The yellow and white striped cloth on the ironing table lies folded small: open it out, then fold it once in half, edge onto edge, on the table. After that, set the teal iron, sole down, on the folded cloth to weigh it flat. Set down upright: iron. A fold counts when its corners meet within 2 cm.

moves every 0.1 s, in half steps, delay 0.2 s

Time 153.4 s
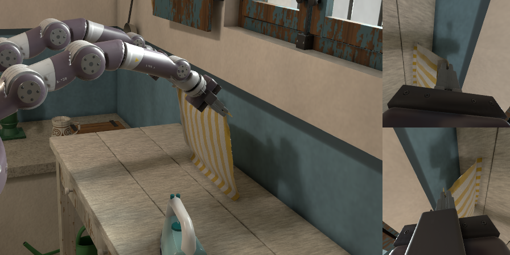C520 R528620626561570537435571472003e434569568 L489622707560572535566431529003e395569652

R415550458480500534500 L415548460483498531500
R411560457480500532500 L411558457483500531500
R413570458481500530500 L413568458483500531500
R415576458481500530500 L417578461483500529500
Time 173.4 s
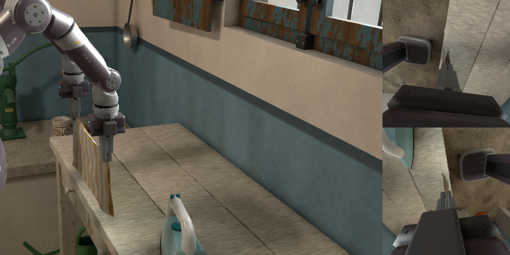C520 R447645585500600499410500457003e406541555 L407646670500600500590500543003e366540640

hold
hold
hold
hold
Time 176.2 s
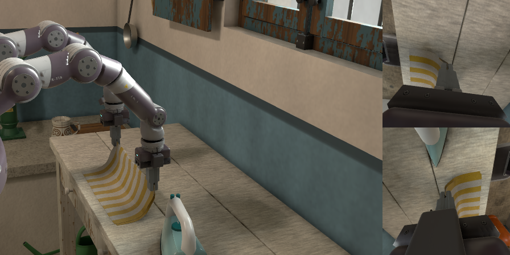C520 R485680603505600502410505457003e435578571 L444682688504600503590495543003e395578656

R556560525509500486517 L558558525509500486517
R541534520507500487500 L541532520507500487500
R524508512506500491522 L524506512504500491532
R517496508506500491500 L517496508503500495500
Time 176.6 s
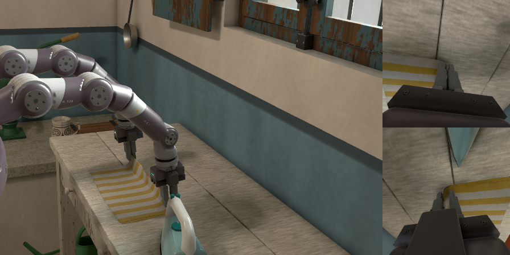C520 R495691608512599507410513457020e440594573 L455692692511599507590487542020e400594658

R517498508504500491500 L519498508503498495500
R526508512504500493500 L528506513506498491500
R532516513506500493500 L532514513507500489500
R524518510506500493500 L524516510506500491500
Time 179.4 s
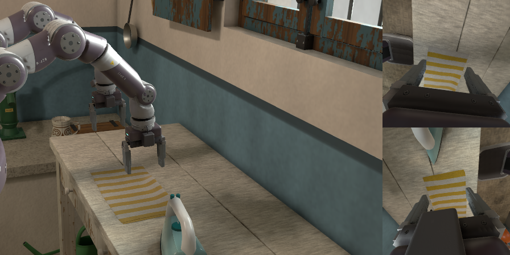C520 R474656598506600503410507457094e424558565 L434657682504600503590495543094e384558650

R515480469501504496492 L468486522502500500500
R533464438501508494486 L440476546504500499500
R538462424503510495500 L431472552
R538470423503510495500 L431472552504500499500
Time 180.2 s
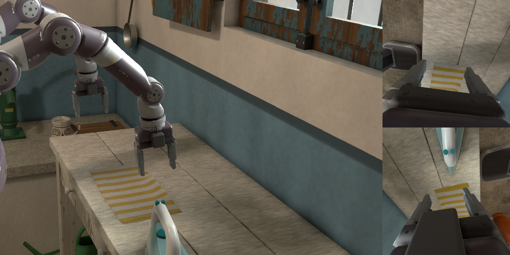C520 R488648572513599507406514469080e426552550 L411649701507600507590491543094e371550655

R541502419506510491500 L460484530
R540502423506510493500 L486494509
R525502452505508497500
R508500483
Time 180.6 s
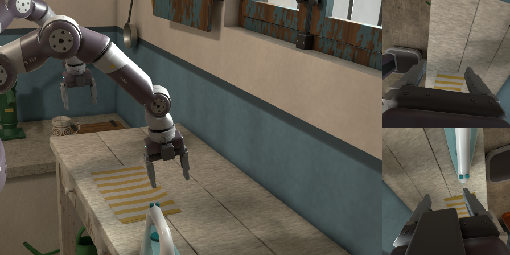C520 R496648556518598511405520477080e429553541 L404646706506599508590491543094e366549657

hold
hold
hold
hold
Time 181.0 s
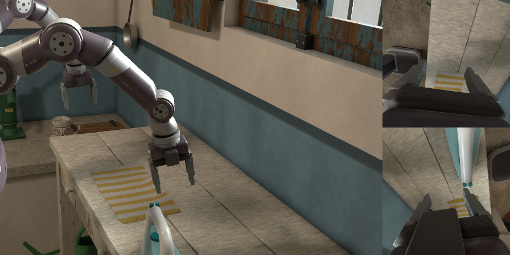C520 R497648555519598511405521478080e430553540 L404646706506599508590491543094e366549657

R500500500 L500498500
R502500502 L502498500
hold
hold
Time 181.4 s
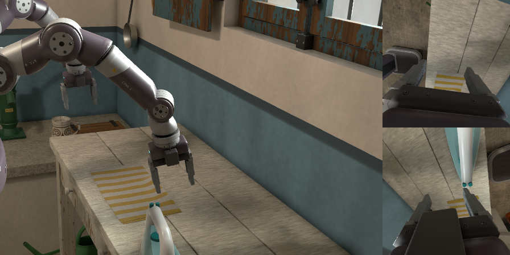C520 R497649556519598511405521478080e430554540 L405646706506599508590491543094e366549657

hold
R475500468503498505500
R451502436504498509500
R444502424506500510500
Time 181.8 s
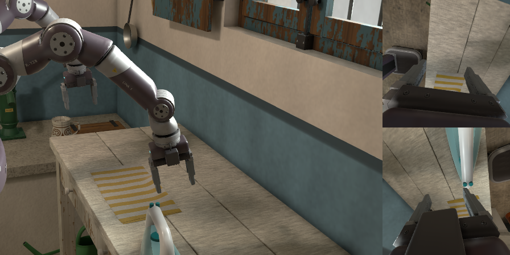C520 R495649553517598512404519478080e429553538 L405646707506599508590491543094e366549657

R447502428506500510500
R467500458505500507500
hold
hold
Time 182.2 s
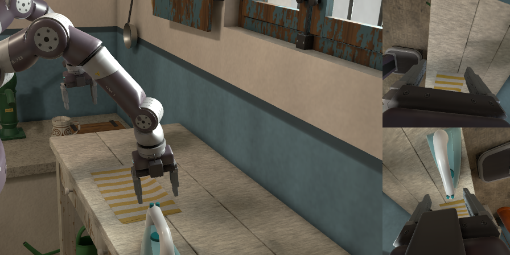C520 R485650539511598517404515478080e425550531 L405646706506599508590491543094e366549657

hold
R502538500500498500500
R505576503
R506586508498498500500
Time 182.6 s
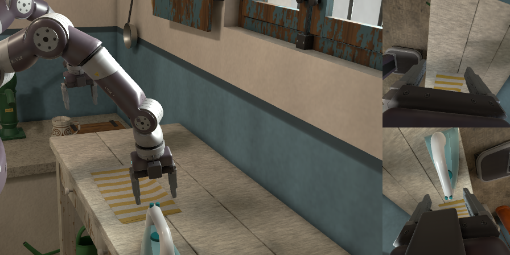C520 R485656540510598517404514477080e427552531 L405646707506599508590491543094e366549657

R506576512
R504556509
R501534504
R500514502
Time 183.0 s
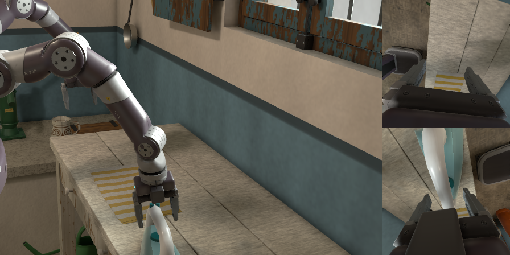C520 R487671542510598516404513476080e435562532 L405646706506599508590491543094e366549657

hold
hold
R498498500500500500473
hold
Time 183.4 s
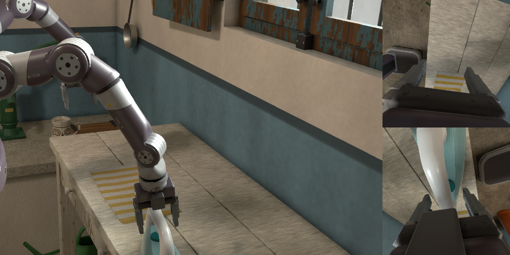C520 R487672542510598516404514477080e436563532 L405646706506599508590491543094e366549657

hold
hold
R498498500500500498474
hold
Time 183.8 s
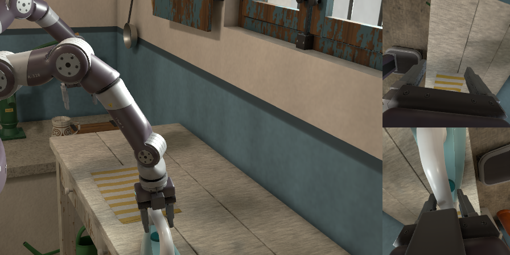C520 R487672542510598516404514477053e436563532 L405646706506599508590491543094e366549657

hold
hold
R496500499502500500490
R496500499502502500490
R496498499500502500490
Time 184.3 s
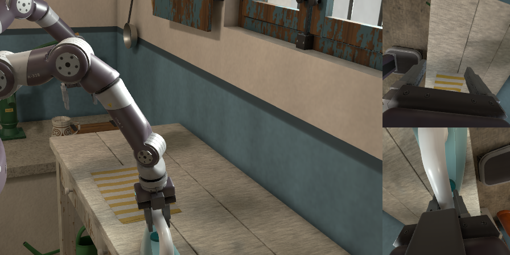C520 R487672543511598516404515476034e436563532 L405646706506599508590491543094e366549657

R498488500
R498474500
R500450500500500500500
R500438498
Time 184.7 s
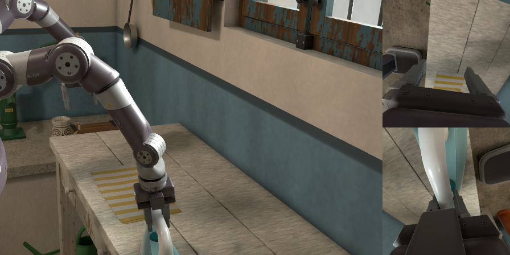C520 R487671543510598516404514477034e435562532 L405646706506599508590491543094e366549657

R498448498
R498470500
hold
L498500500
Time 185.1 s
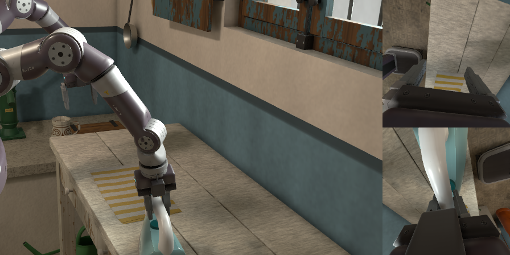C520 R487662542510598516404514476034e432557532 L405646706506599508590491543094e366549657

hold
hold
hold
R496488499
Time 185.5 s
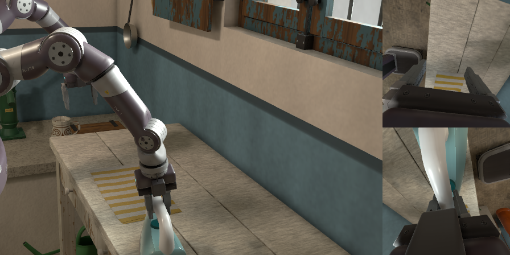C520 R487662542510598516404514476034e432557532 L405646706506599508590491543094e366549657

hold
hold
hold
R489484528
R481478557
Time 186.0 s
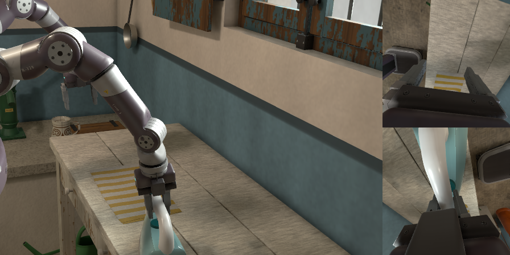C520 R487662542510598516404514476034e432557532 L405646706506599508590491543094e366549657

R474478576500498500500
R471482582
R470486587500496500500
R471488590
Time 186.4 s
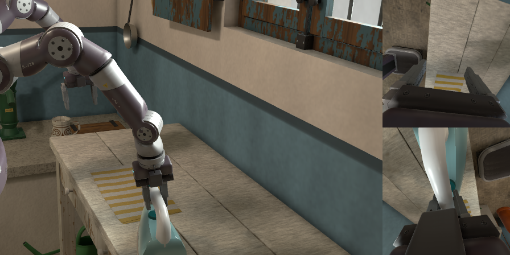C520 R483660558510598516404514476034e429554540 L405646706506599508590491543094e366549657

R469488589
R471488592500498500500
R469488591
R471488590500496500500
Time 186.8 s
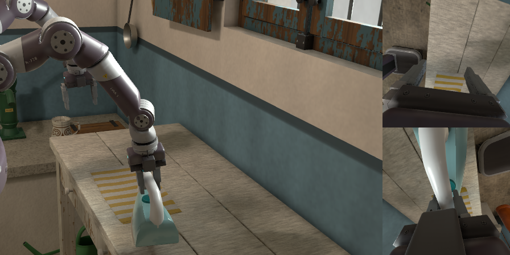C520 R478659576510598517404514475034e426554551 L405646706506599508590491543094e366549657

R471490590
R471492590
R471494590
R471494592500496498500
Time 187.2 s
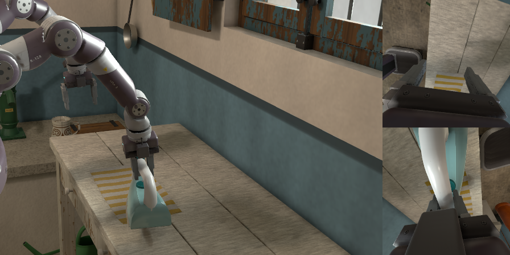C520 R471659599509598517404514474034e423556562 L405646707506599508590491543094e366549657

R471496590
R471496590
R471496590500498500500
R472498588
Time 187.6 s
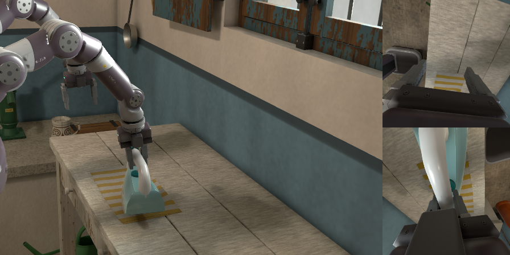C520 R465660619510598517405514472034e420561573 L405647707506599508590491543094e366549657

R476502579
R480508563
R483518547
R488524534
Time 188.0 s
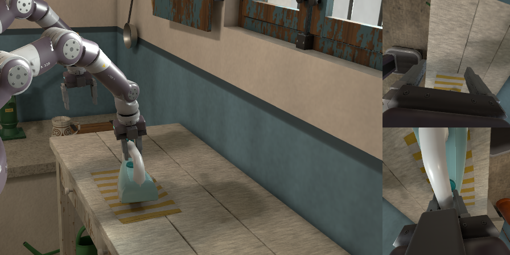C520 R460663637509598516405514472034e418568583 L405647707506599508590491543094e366549657

R495520515500498500500
R498514502
R499508496
R497508493
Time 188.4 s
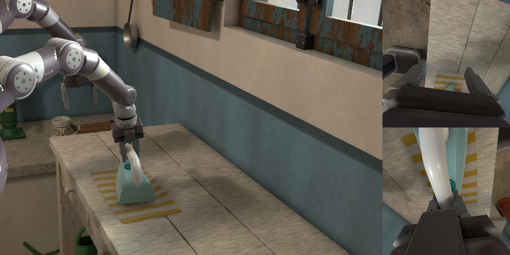C520 R459669643509598517405514471034e418574587 L405647707506599508590491543094e366549657

R499500496
hold
hold
hold
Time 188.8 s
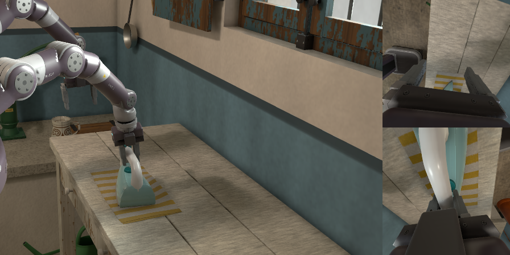C520 R459671643509598517405514471034e418576588 L405646707506599508590491543094e366549657

hold
R499504496500500498510
R498502498500500498537
R498496498
R499488496500500500512
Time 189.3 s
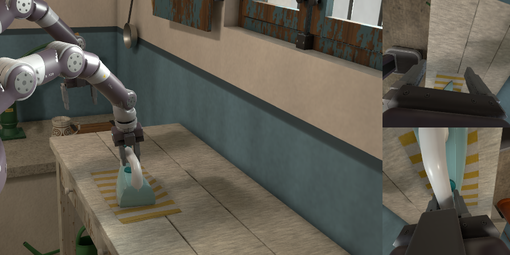C520 R459672643510598517405514471071e418576588 L405647707506599508590491543094e366549657

R496462491
R493434486500500500511
R487424477
R483426467498500502500
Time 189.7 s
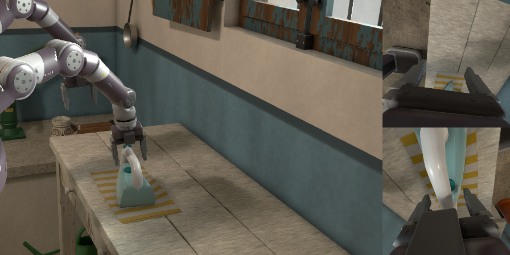C520 R458664641510598517405515471094e417570586 L405647707506599508590491543094e366549657

R476434452495500503500
R471442438493500503500
R463448426493500503500
R459452419491500504500
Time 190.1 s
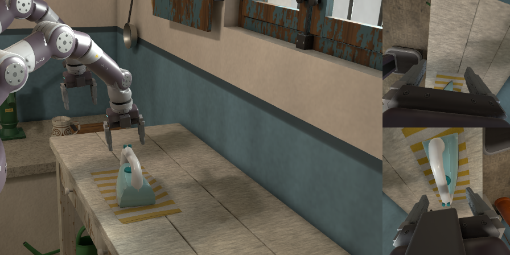C520 R453650632509599514405513471094e411556578 L405647707506599508590491543094e366549657

R460452415491500504500
R462458422491502502500
R475474449493502503500
hold
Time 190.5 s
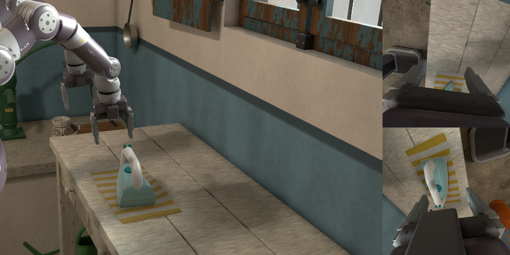C520 R446641617508599510405511470094e404544566 L405646707506599508590491543094e366549657

hold
hold
hold
R497496495
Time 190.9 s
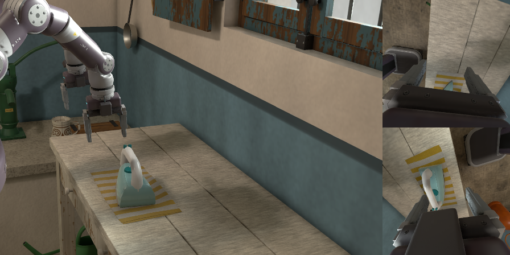C520 R444639613507599508405509471094e403543565 L405647707506599508590491543094e366549657

hold
hold
hold
hold
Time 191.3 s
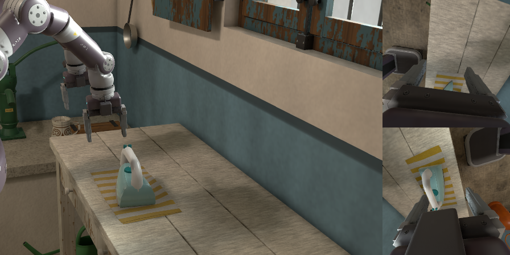C520 R444639613507599508405509471094e403543565 L405646707506599508590491543094e366549657

hold
hold
hold
hold
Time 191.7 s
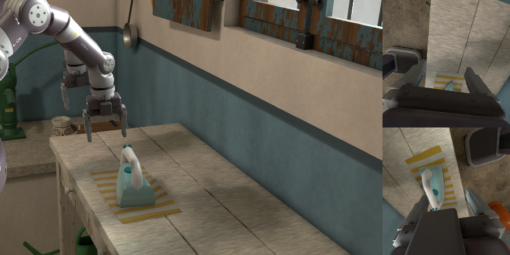C520 R444639613507599508405509471094e403543565 L405646707506599508590491543094e366549657

hold
hold
hold
hold
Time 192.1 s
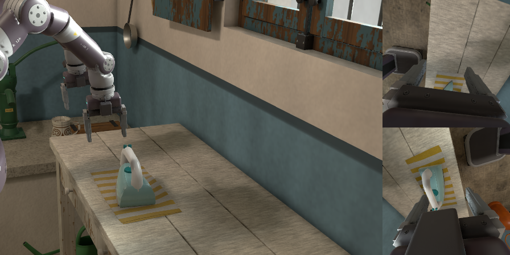C520 R444639613507599508405509471094e403543565 L405647707506599508590491543094e366549657

done
